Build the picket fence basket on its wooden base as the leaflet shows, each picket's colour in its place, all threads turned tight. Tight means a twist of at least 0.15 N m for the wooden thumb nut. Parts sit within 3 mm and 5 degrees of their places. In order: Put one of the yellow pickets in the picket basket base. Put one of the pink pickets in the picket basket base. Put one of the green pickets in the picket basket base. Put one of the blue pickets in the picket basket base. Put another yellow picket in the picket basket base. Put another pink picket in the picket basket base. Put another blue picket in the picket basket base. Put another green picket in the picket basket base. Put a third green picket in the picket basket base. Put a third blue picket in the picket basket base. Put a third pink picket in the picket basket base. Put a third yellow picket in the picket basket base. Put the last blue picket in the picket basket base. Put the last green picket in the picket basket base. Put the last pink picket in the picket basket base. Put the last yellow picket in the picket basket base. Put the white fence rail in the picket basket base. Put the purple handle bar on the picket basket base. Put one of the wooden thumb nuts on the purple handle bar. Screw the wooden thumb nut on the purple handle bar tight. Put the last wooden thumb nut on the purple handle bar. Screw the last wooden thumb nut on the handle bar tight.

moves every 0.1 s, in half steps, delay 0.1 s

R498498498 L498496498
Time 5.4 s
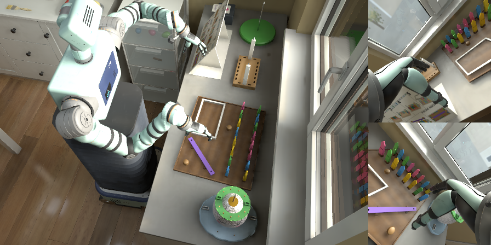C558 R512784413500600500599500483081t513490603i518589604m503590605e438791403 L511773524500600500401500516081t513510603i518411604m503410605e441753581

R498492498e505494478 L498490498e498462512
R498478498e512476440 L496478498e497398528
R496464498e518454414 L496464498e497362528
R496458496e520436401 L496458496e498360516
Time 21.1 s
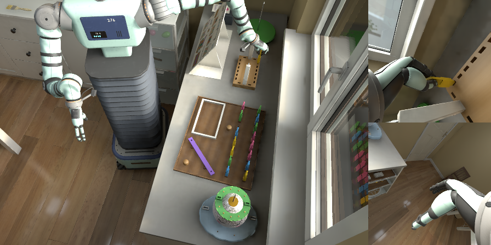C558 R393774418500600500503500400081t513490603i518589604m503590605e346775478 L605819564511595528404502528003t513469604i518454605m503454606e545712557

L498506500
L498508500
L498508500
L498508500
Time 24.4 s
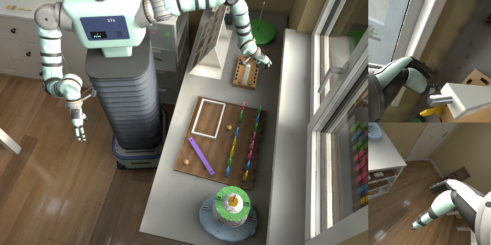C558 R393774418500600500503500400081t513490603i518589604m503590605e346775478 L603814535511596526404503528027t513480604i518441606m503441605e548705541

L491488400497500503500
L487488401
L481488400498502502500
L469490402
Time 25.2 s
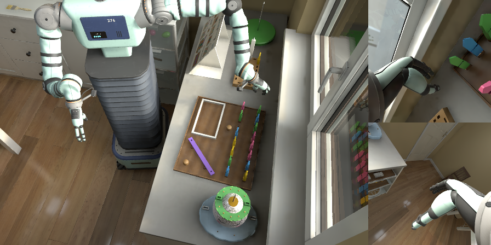C558 R393774418500600500503500400081t513490603i518589604m503590605e346775478 L591812489508597523404501529027t513480604i518441606m503441605e550713533

L421508466502500500500
L441514480
L463516491
L484510499
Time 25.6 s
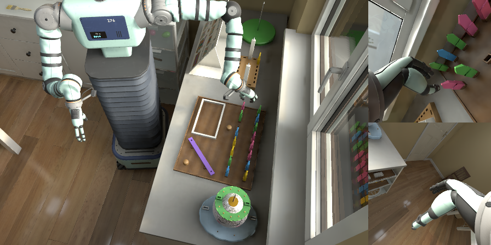C558 R392774418500600500503500400081t513490603i518589604m503590605e346775478 L575814480508597525404500529027t513480604i518441606m503441605e550720530

hold
hold
hold
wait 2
L497496503
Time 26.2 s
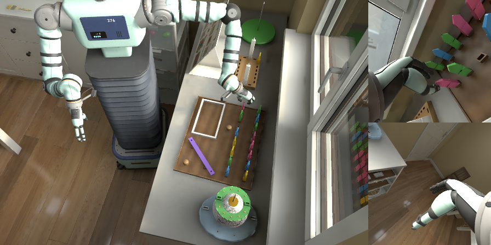C558 R392774418500600500503500400081t513490603i518589604m503590605e346775478 L573816480508597525404500529027t513480604i518441606m503441605e549722530

hold
L498496502
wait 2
L498506502t500496500i500504500m500503500
L499518504t500494500i500506500m500506500
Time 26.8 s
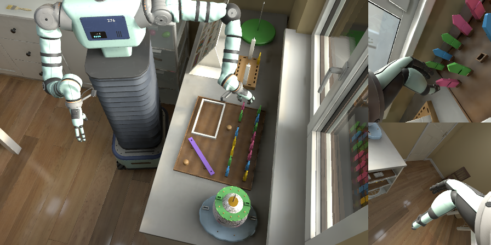C558 R392774418500600500503500400081t513490603i518589604m503590605e346775478 L573816480508597525404500529027t513480604i518441606m503441605e549722530

L498526502i500506500
L498528502t500495500i500506500m500506500
L498524502t500496500i500506500m500506500
L497516503t500496500i500506500m500506500
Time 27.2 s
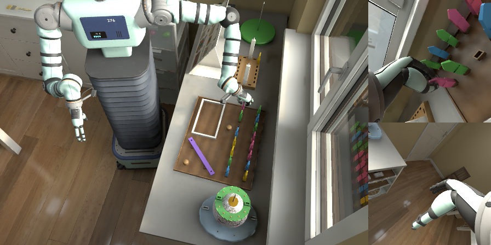C558 R392774418500600500503500400081t513490603i518589604m503590605e346775478 L574822480508597525404500529015t513474605i518447606m503447606e549728531

L498506502t500496500i500507500m500506500
Lt500495500i500507500m500506500
L498498500t500498500
Lt500495498i499504498m501501499
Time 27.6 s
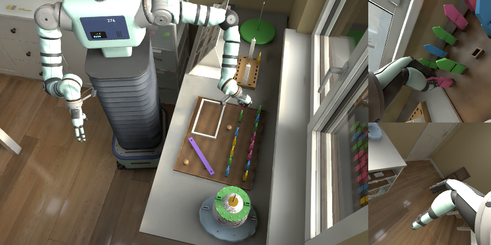C558 R392774418500600500503500400081t513490603i518589604m503590605e346775478 L574824480508597525404500529005t513471605i518454607m503454606e548730531

L498498502t501490496i499505497m501502498
Lt502486495i499505497
Li499504497m500502498
L497494503t502487496
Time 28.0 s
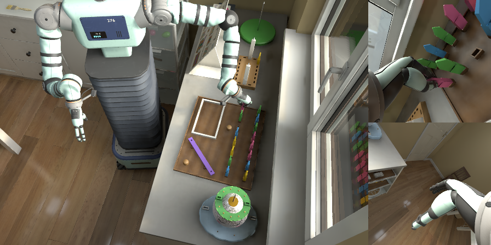C558 R392774418500600500503500400081t513490603i518589604m503590605e346775478 L574825480508597525404500529003t512471605i518457606m504455605e548731531

L497482503t502488496i500506497
L498468502m500503499
L501458504
L508454509
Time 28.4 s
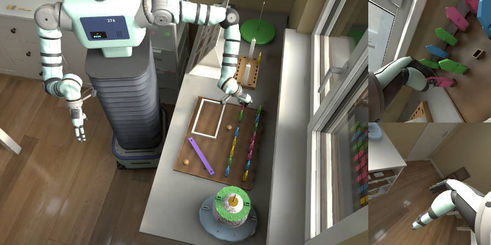C558 R393774418500600500503500400081t513490603i518589604m503590605e346775478 L574821480508597525404500529003t513469604i518454606m504454605e549727531

L526460527
L545468546
L557480566
L564488578500500498500
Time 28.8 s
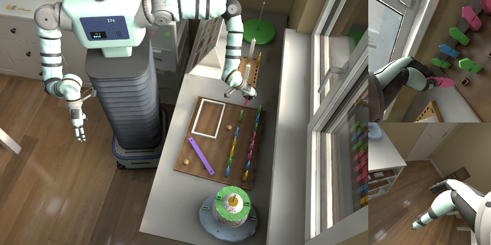C558 R392774418500600500503500400081t513490603i518589604m503590605e346775478 L579814486508597525404500529003t513469604i519454606m503453606e550716532

L563492587
L557494592500500498500
L551494595
L546494599500498498500
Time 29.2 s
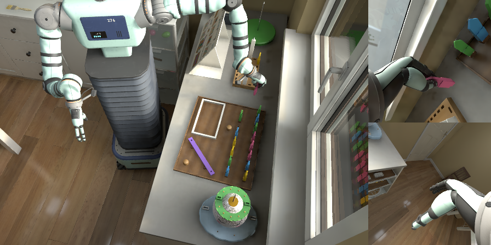C558 R393774418500600500503500400081t513490603i518589604m503590605e346775478 L593813504509597524404501529003t513469604i519454606m503453606e549707535

L536496603
L529498606500498500500
L521500606500496502500
L514502603
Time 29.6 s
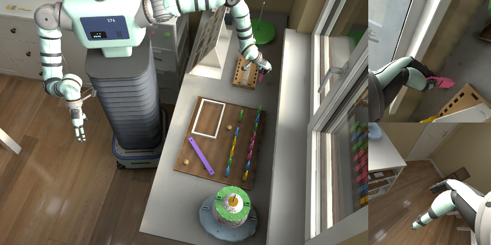C558 R392774418500600500503500400081t513490603i518589604m503590605e345775478 L603813527508597524404501528003t513469604i519454606m503453606e548704538

L506502595
L497502580500498500500
L492504567e496510531
L491506553
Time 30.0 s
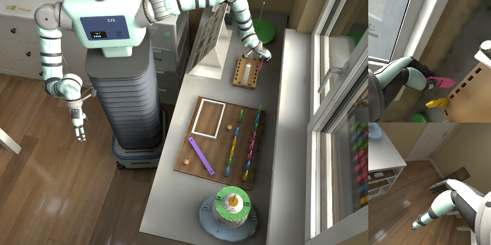C558 R393774418500600500503500400081t513490603i518589604m503590605e345775478 L605814545507597524404500527003t513469604i519454606m503453606e548705546

L491512537
L492516522
L496510509
hold
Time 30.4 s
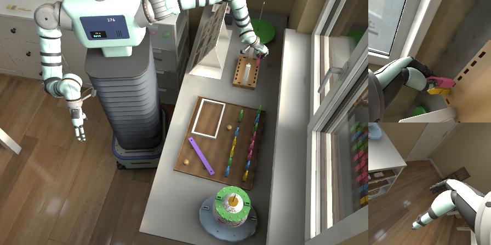C558 R392774418500600500503500400081t513490603i518589604m503590605e345774478 L603817556507597524403500526003t513469604i519454606m503453606e547708552

hold
hold
hold
Lt502491497i499508497m500505498
L499500504501500496500
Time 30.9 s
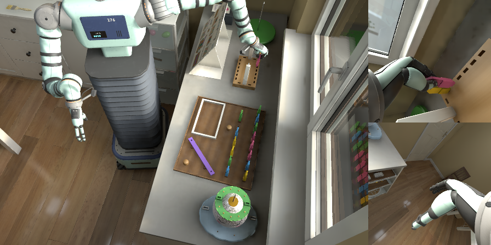C558 R392774418500600500503500400081t513490603i518589604m503590605e345774478 L603818556507597524403500526003t513469604i519454606m503453606e547709552

L499504506502500489500
L497506505502500489500
L498506502501500494500
L498506502
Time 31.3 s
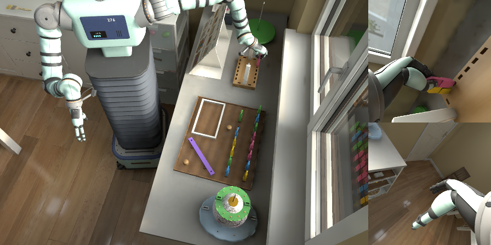C558 R392774418500600500503500400081t513490603i518589604m503590605e345774478 L603819557512596525404506526003t514470604i519455606m503454605e547711553

L498508500
L498508498
L498506500
L498506500
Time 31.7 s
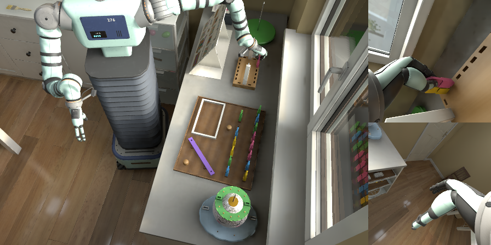C558 R392774418500600500503500400081t513490603i518589604m503590605e345774478 L603822557513596525404506526003t514470604i519455606m503454605e546713554

L498508500
L498506500
hold
hold
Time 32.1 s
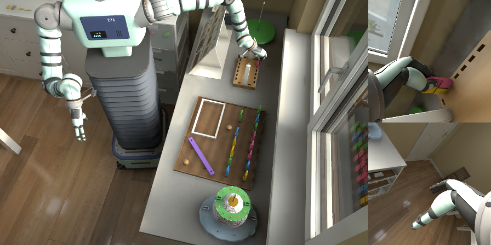C558 R392774418500600500503500400081t513490603i518589604m503590605e345774478 L603824557513596525404506526003t513470604i519455606m503454605e546716555

Lt501492497i499506497m500503498
L498496500t500497499i499502499m500501499
Lt500501500i500499500m500499500
Lt500501500i500499500m500499500
Lt500502500i500498500m500498500
L498492500t500502500i500498500m500497500
L498478500t500505500i500494500m500494500
